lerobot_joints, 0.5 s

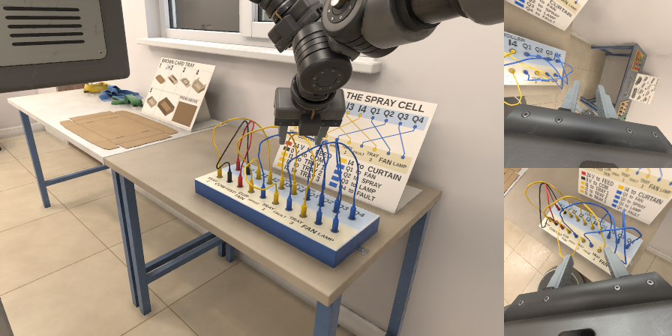R joints 76 63 -100 137 -35 -33 96, 436 -222 995, 46 46 -76, 70 -71 0, 57. L joints 96 -2 -94 88 -47 -11 4, 535 -197 1122, 26 -62 -74, 0 -77 64, 30. Torso joints 830. Base. Camera -83 -600 1208, 66 64 -40, 70 -71 1
{"right_j1.pos": 75.7, "right_j2.pos": 63.5, "right_j3.pos": -100.1, "right_j4.pos": 136.5, "right_j5.pos": -35.1, "right_j6.pos": -32.8, "right_j7.pos": 96.3, "right_grip.pos": 52, "left_j1.pos": 95.7, "left_j2.pos": -2.5, "left_j3.pos": -94.2, "left_j4.pos": 88.1, "left_j5.pos": -46.6, "left_j6.pos": -11.0, "left_j7.pos": 4.1, "left_grip.pos": 28, "t1.pos": 829.6, "forward.pos": 0.0, "left.pos": 0.0, "turn_left.pos": 0.0}

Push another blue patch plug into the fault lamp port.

{"right_j1.pos": 81.8, "right_j2.pos": 64.9, "right_j3.pos": -98.4, "right_j4.pos": 140.1, "right_j5.pos": -41.8, "right_j6.pos": -29.4, "right_j7.pos": 103.5, "right_grip.pos": 55, "left_j1.pos": 95.7, "left_j2.pos": -2.4, "left_j3.pos": -94.2, "left_j4.pos": 88.1, "left_j5.pos": -46.6, "left_j6.pos": -11.0, "left_j7.pos": 4.1, "left_grip.pos": 28, "t1.pos": 829.6, "forward.pos": -0.1, "left.pos": 0.0, "turn_left.pos": 0.0}
